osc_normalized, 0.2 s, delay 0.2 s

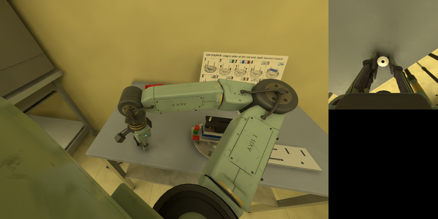R 377 255 871, -1 0 -100, -31 -95 0, 28. Base. Head 33 45. Camera 224 44 1330, 59 39 -71, 55 -84 0

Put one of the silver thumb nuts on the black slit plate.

[0.007, -0.011, 0.061, 0.000, 0.000, 0.014, 0.62, 0.000, 0.000, 0.000, 0.000, 0.000]
